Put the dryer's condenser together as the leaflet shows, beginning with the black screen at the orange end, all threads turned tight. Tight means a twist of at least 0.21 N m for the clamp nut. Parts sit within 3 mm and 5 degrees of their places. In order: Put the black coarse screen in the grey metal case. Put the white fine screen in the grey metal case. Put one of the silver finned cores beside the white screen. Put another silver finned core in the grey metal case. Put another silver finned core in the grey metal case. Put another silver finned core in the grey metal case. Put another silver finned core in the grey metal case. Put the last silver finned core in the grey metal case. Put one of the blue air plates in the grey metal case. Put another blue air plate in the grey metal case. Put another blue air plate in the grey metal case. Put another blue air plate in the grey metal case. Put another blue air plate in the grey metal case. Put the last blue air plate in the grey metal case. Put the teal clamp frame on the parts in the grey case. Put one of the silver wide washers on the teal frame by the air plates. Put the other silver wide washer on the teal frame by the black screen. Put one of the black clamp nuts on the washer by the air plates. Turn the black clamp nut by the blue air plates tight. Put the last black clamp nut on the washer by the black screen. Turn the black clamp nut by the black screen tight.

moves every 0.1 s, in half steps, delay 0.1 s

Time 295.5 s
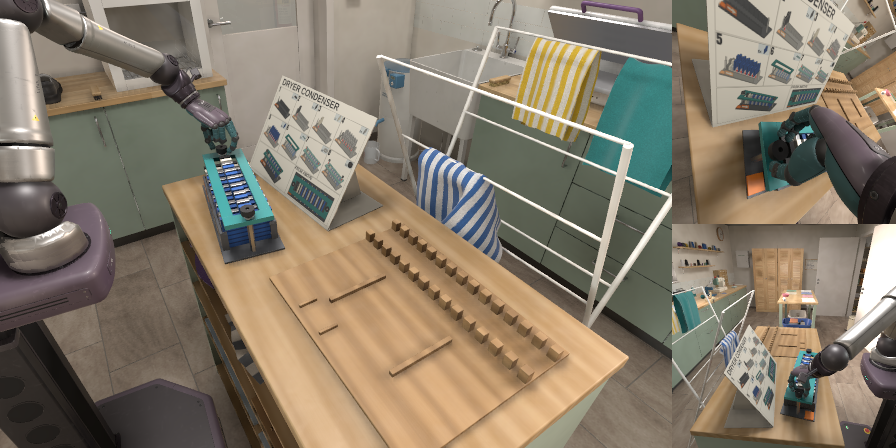C537 R418626513500600500598500479037t515521624i524573625m506573625r490541566l478539559e356529447

Rt500504500i500495500m500495500
Ri500496500m500495500
Rt500499500i500495500m500494500
Rt500504499i500498500m500497499
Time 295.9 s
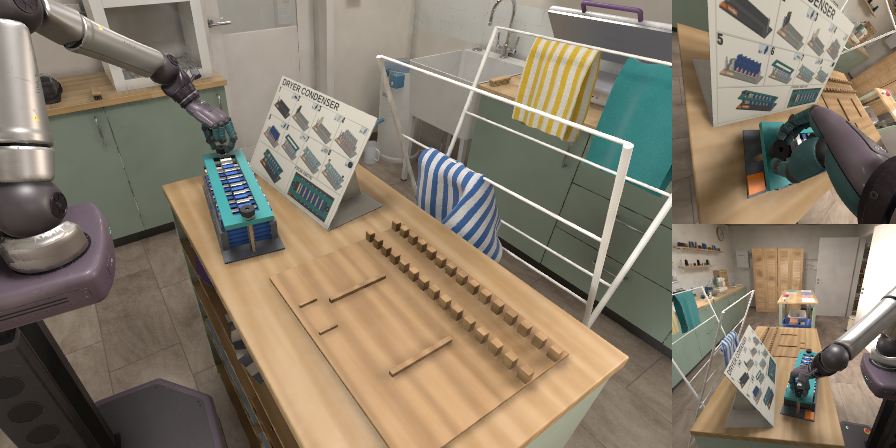C537 R418626513500600500598500479027t515524625i524566626m506566626r490541566l478539559e356529447

R497500498500506500500t501515496i499494498m500494497r500500498l501500498
R497500498500536500500t502525493i498491497m499490495r500500497
R497498498500572500500t502526492i498489496m499488495l501500497
R499498497500600500500t503525492i498488496m499487495r500500497
R499498497500614500500r500500497l500500498
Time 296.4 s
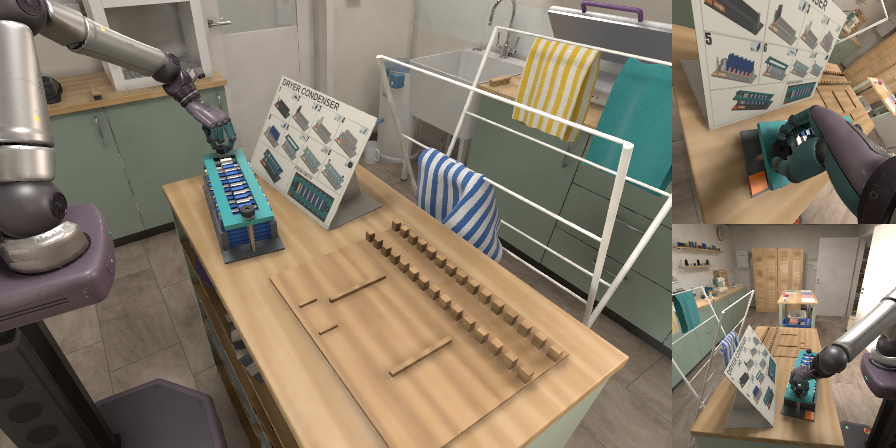C537 R417626513500600500594500465023t513527624i524565625m506566625r490541563l479539557e356531451

R497498496500618500500t507524492r500500497l500500498
R496498495500612500500r500500497l500500498
R496498495499584502500
Rt510524492r500501497l500501498
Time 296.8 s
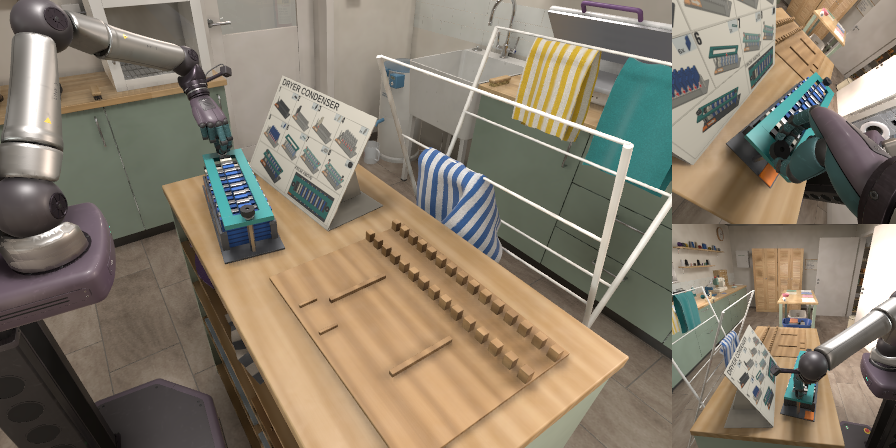C537 R418626513501600500556500417023t510528624i524564625m506566625r490540560l479540554e358541463

hold
Rt513524492m500486494l500501498
Rr499501498
hold
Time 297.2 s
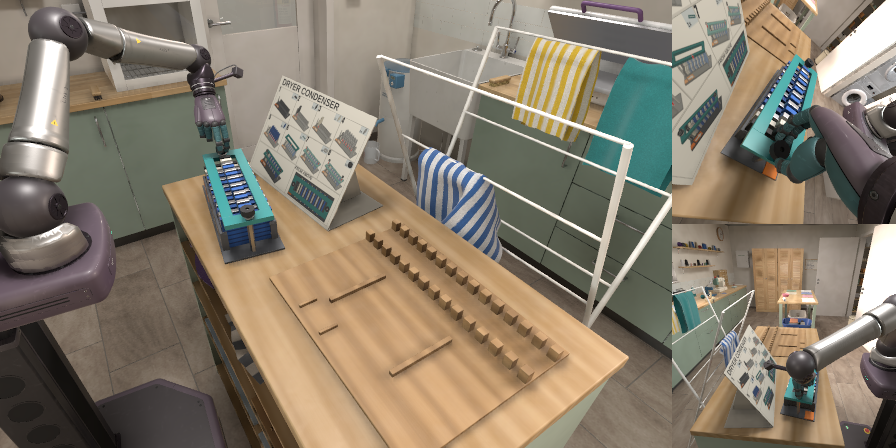C537 R418626513500600500538500408022t509528623i524564625m506566625r490541557l479541552e361545466

R497498498500506500500
R497498498500534500500t514525492i497488496r500501499l500501500
R497498498500562500500
R497498496500560500500
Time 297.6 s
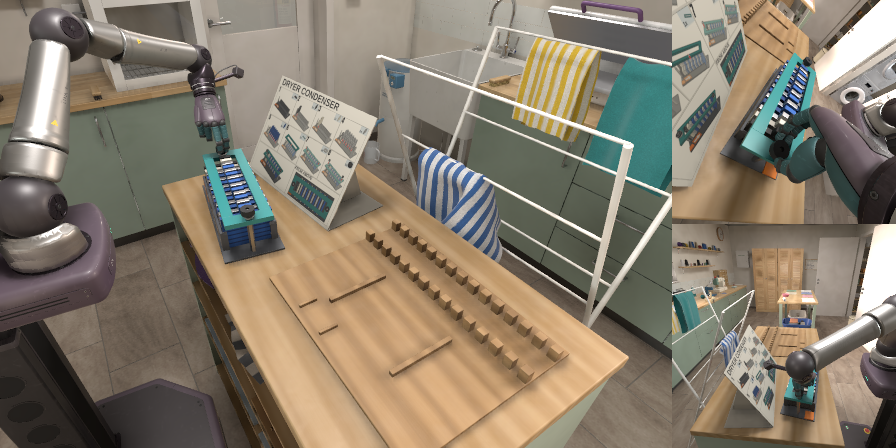C537 R418626513500600500534500406023t511528624i525564625m507566625r490542556l478541551e361545467

hold
R495498497t514525491m498485494
hold
hold
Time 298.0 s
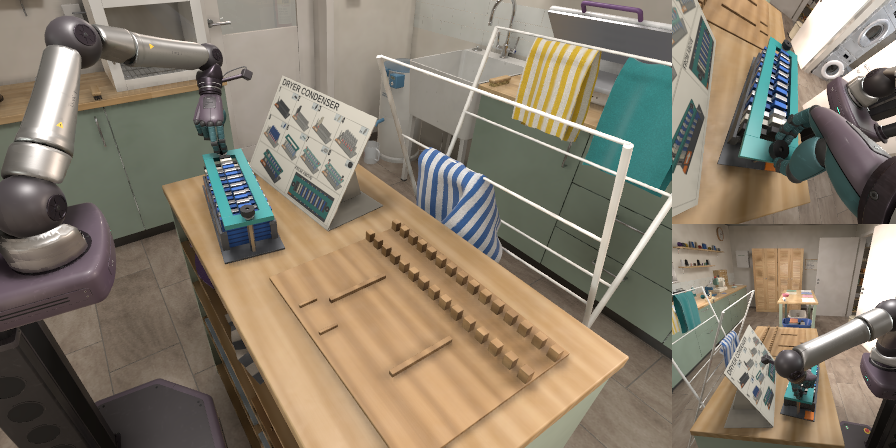C537 R417626513500600499510499401023t512527624i525565625m507566625r490543556l478542551e365549470

Rt512525491i497484495m500490496
Rt509519495i497488497m500492497
Rt503506499i499496499m500497499
R502494497t500499500i500501500m500501500
R502478497t500497500i500503500m500503500
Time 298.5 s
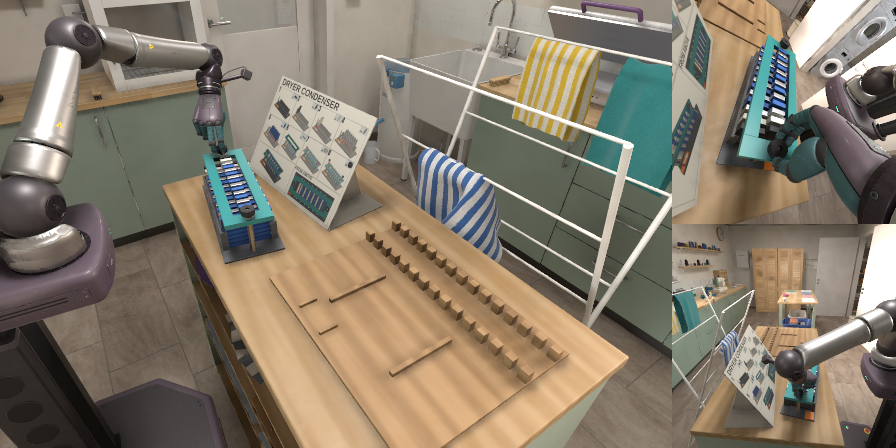C537 R417626513500600499509499400024t513527624i525567625m505564625r490543556l478542551e365549470

R500458496t501495500i500505500m500505500
R495434493t502484500i500516500m500517500r500499504l501498502
R485420487t502474500i499526500m501528500r500499503l500499503
R467418477t502471500i499531499m501534500r500498506l501498506
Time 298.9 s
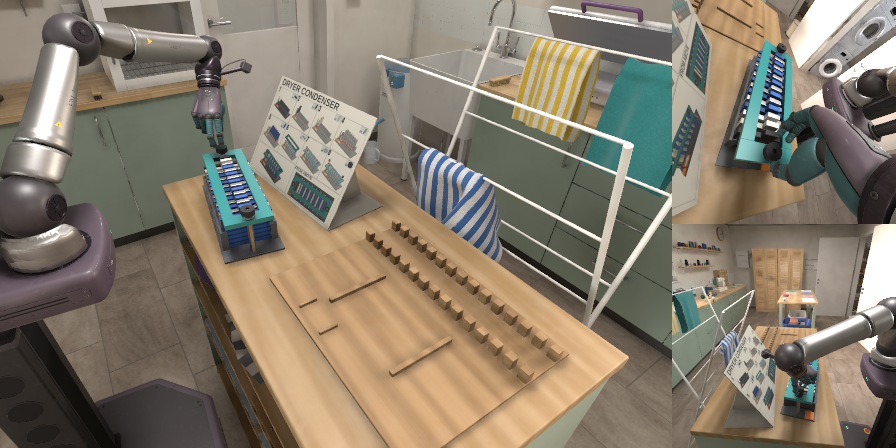C537 R417620513500600500509500400048t514516624i525579626m505577625r490542558l478541552e365548469

R451424468t501477498i499521498r500499504
R444438464t500488498l500500503
R449452464r500500502l500500502
R465470473r500500502l500500502
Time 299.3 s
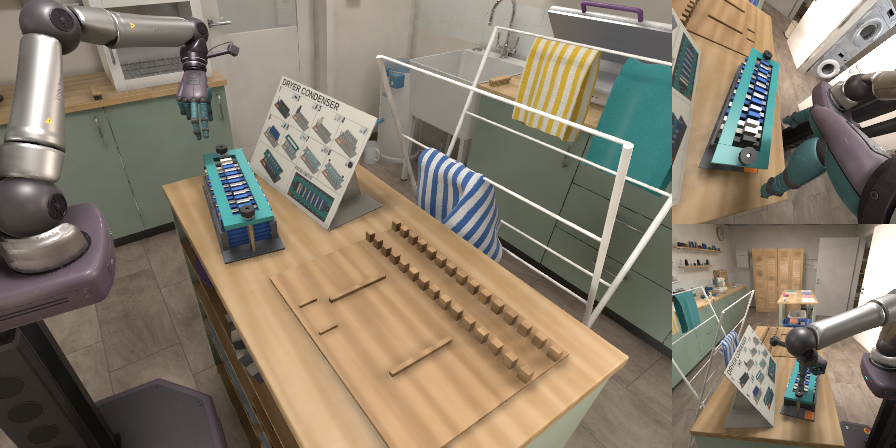C537 R410608509500600500509500400096t515489623i523602626m506606625r490541562l478540557e361541463

Rr500500502
Rr500500502
hold
hold
